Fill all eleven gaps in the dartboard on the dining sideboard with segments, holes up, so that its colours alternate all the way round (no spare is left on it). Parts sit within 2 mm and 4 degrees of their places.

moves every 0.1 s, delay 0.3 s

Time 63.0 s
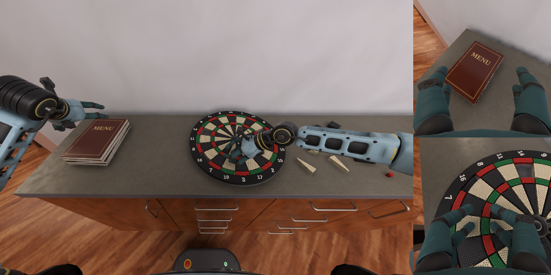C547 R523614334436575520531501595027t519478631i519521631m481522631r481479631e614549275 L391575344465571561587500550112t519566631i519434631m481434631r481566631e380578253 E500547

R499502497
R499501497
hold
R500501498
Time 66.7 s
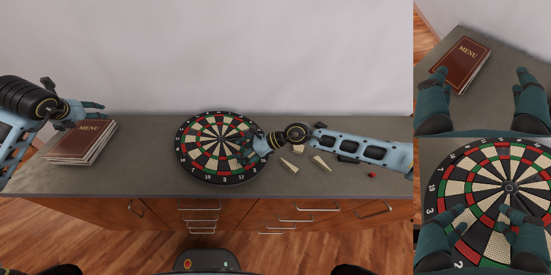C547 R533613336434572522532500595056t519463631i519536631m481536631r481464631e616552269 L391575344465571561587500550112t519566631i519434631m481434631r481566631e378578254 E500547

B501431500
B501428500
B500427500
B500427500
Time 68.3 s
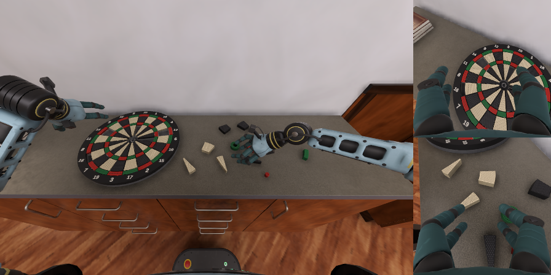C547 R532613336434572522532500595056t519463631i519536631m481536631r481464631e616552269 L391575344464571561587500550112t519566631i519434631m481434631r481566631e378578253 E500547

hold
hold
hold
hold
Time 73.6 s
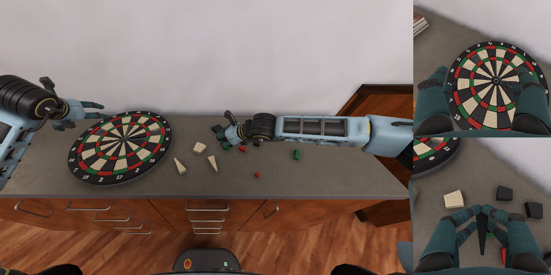C547 R516608354458573554572490569000t519492629i519507628m481516631r481484631e603545287 L391575344465571561587500550112t519566631i519434631m481434631r481566631e381578253 E500547

R478500517502515498500e461500520
R478500517502515497500e460500518
R478499517502515497500
R478499517502515497500
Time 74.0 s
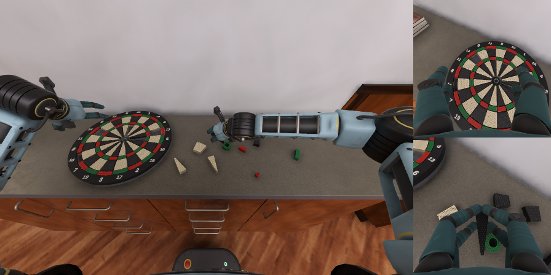C547 R508607360470572562582486555000t519492629i519507628m481516631r481484631e592547295 L391575344465571561586500550112t519566631i519434631m481434631r481566631e381578253 E500547

R478499517502515497500
R479500517502515497500
R479499517502514497500
R479499517502514497500
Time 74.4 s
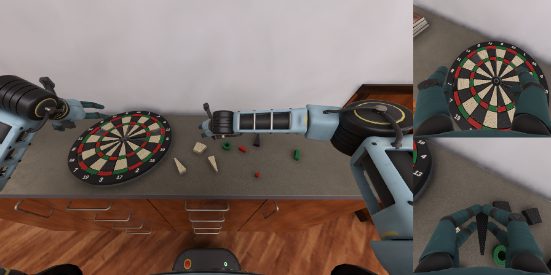C547 R501607367484572568590483540000t519492629i519507628m481516631r481484631e578547300 L391575344465571561586500550112t519566631i519434631m481434631r481566631e381578253 E500547

R478499517501514497500
R478500517501515497500
R479500516501514497500
R483499514501512498500
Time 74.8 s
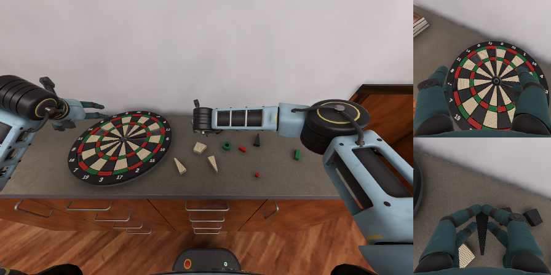C547 R494607373498571571595479524000t519492629i519507628m481516631r481484631e563549303 L391575344465571561586500550112t519566631i519434631m481434631r481566631e381578253 E500547

R487499510501509498500
R490499508501507499500
R493499506501506499500
R495499503
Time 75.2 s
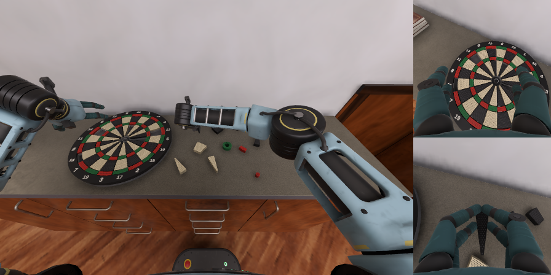C547 R487608379512570570597475508000t519492629i519507628m481516631r481484631e546552302 L391575344465571561586500550112t519566631i519434631m481434631r481566631e381578253 E500547

R498499501
hold
R502499499
hold
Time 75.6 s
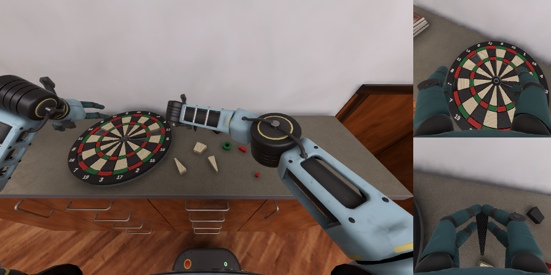C547 R484607381518570569597474501000t519492629i519507628m481516631r481484631e535555299 L391575344465571561587500550112t519566631i519434631m481434631r481566631e381578253 E500547

hold
hold
hold
R502499498
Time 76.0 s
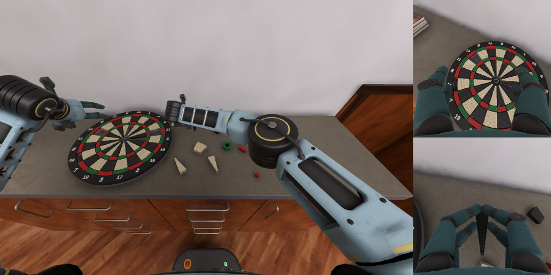C547 R484607382518570569597474501000t519492629i519507628m481516631r481484631e535555298 L391575344465571561587500550112t519566631i519434631m481434631r481566631e381578253 E500547

hold
hold
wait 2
B500502500
B500508500
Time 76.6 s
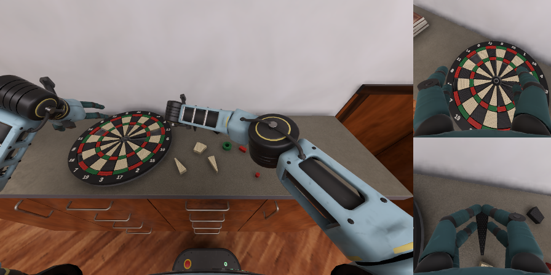C547 R484607382518569570597474500000t519492629i519507628m481516631r481484631e535555298 L391575344465571561587500550112t519566631i519434631m481434631r481566631e381578253 E500547

R501499498 B500517500
B500527500
B500535500
B500542500
B500549500
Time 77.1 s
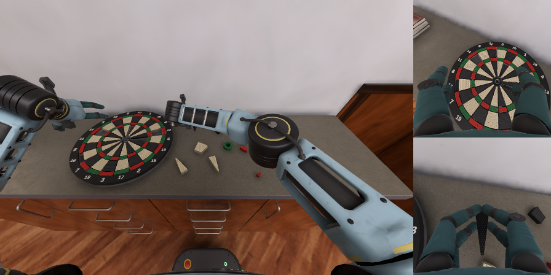C547 R483607381518570570597474501000t519492629i519507628m481516631r481484631e533555298 L391575344464571561587500550112t519566631i519434631m481434631r481566631e379578253 E500547

B500554500
B500557500
B500560500
B500561500
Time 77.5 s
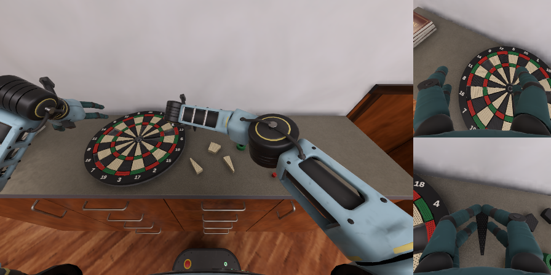C547 R484607381518570570597474501000t519492629i519507628m481516631r481484631e534555298 L391575344465571561587500550112t519566631i519434631m481434631r481566631e380578253 E500547

B500560500
B500558500
B500555500
B500550500
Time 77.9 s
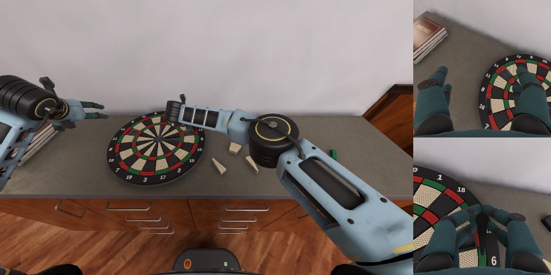C547 R484607381518569570597474501000t519492629i519507628m481516631r481484631e535555298 L391575344465571561587500550112t519566631i519434631m481434631r481566631e381578253 E500547

B500544500
B500537500
B500529500
B500520500
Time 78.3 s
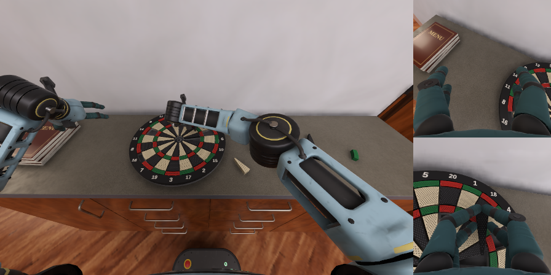C547 R484607381518569570597474500000t519492629i519507628m481516631r481484631e536555299 L392575344465571561587500550112t519566631i519434631m481434631r481566631e382578253 E500547

B500511499
hold
hold
hold
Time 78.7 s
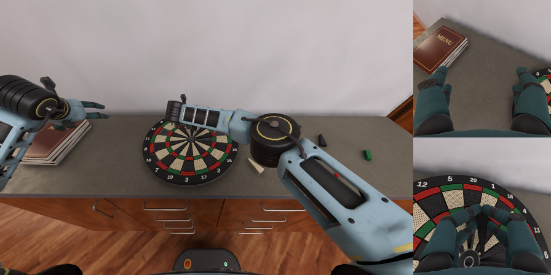C547 R485607381519569570596474500000t519492629i519507628m481516631r481484631e537555299 L392575344465571561587500550112t519566631i519434631m481434631r481566631e382578254 E500547

hold
hold
hold
hold
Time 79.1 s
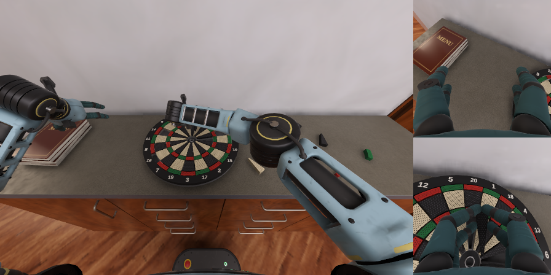C547 R484607382518570570597474500000t519492629i519507628m481516631r481484631e535555299 L392575344465571561587500550112t519566631i519434631m481434631r481566631e381578253 E500547

hold
hold
hold
hold
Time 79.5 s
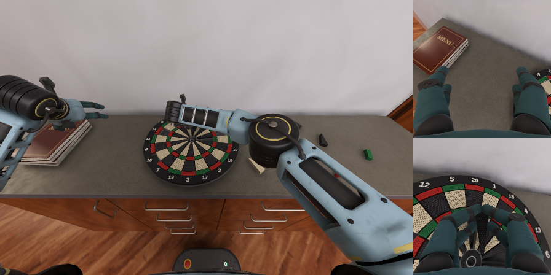C547 R484607381518569570597474501000t519492629i519507628m481516631r481484631e535555298 L391575344465571561587500550112t519566631i519434631m481434631r481566631e381578253 E500547

R500502498500500505500
R499506498500500510500
R499509498500500514500
R499510499500500515500
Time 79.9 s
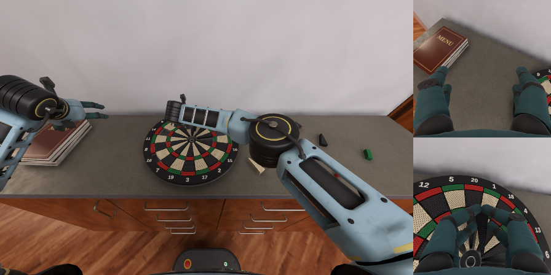C547 R484607381518569570597474501000t519492629i519507628m481516631r481484631e535555298 L391575344465571561587500550112t519566631i519434631m481434631r481566631e381578253 E500547

R498510498500500515500
R498510498501500514500
R499509498501500511500
R500507499
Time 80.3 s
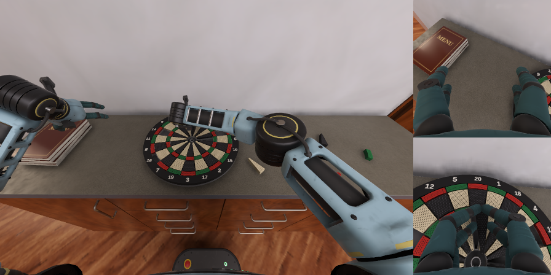C547 R483610381509571570599487500000t519492629i519507628m481516631r481484631e540556300 L391575344465571561587500550112t519566631i519434631m481434631r481566631e381578253 E500547

R501506499
R501504499
hold
hold
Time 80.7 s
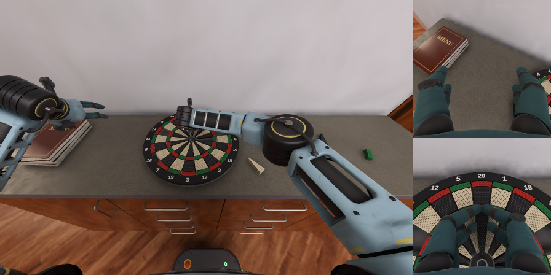C547 R482613381500571570600500500000t519492629i519507628m481516631r481484631e545557301 L391575344465571561587500550112t519566631i519434631m481434631r481566631e381578253 E500547

hold
hold
R501499498500500501500
hold
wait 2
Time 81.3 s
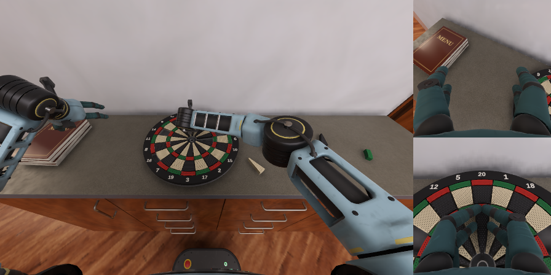C547 R482615381500571570600500500000t519492629i519507628m481516631r481484631e545558301 L391575344465571561587500550112t519566631i519434631m481434631r481566631e381578253 E500547

Rt500499500i500501500m500492497r500508497
Rt500493501i500507501m500498499r500502499
Rt500487502i500514503m500505500r500495500
R502499499t500487501i500515502m500507500r500493500
Rt500491501m500507500r500493500
hold
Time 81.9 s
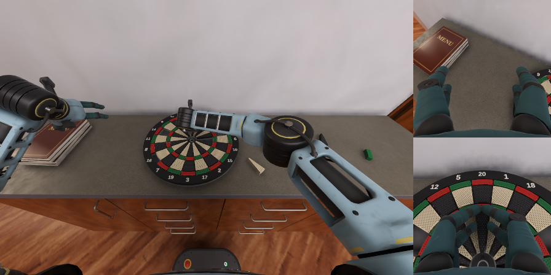C547 R482615381499571570600501500002t519490629i519508629m481516631r481484631e545558301 L391575344465571561587500550112t519566631i519434631m481434631r481566631e381578253 E500547

Rm500502500r500498500
hold
hold
hold
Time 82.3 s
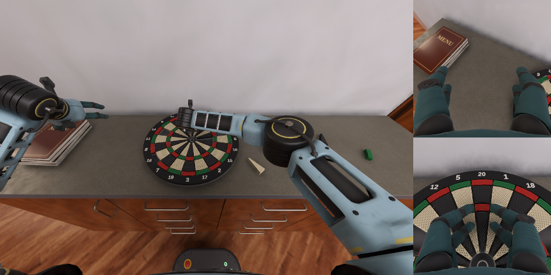C547 R482614381499571570600501500028t519477631i519522631m481523631r481477631e545558301 L391575344465571561587500550112t519566631i519434631m481434631r481566631e381578253 E500547

R513490490500497500500t500491500i500509500m500508500r500492500
R527483480500493500500
R543481469499490500500t500493500
R553485462498488500500
R557492458498487500500
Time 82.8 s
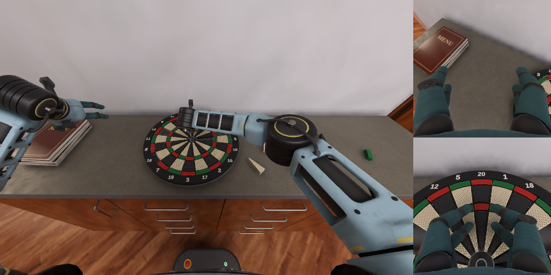C547 R484613380498571570600501502037t519473631i519526631m481526631r481474631e547558301 L391575344465571561587500550112t519566631i519434631m481434631r481566631e381578253 E500547

R558496456498486499500
R558499456498486499500
R558500456498486499500
R559500456498486499500
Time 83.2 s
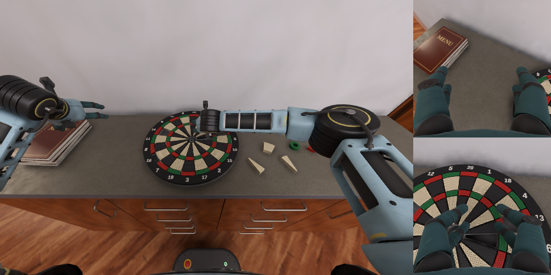C547 R499609368488572569599501516046t519469631i519531631m481531631r481469631e571551302 L391575344465571561587500550112t519566631i519434631m481434631r481566631e381578253 E500547

R559501456498486499500
R559500456498486499500e561496446
R558501456498486499500e558497438
R557505456497486499500e552501432
